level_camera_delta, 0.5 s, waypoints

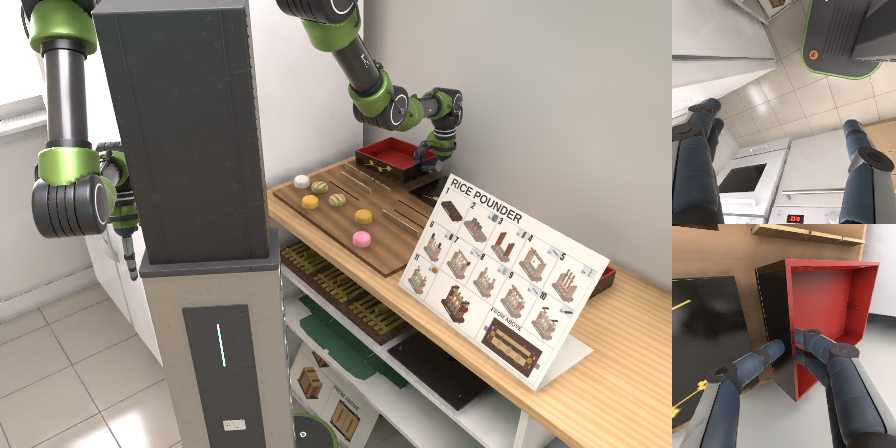R 242 906 1659, -35 82 45, -50 -57 65, 1, tips 0 -8 143, 12 10 147, -12 11 147. L -488 864 1196, -3 97 24, 12 25 -96, 126, tips 0 75 145, 12 -74 147, -12 -74 147. Base. Camera 987, -1 56 83, 100 2 0

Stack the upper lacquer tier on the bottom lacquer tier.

R500480499501500501499t500518491i500480489m500480489 L500500500500500500500 B500500500
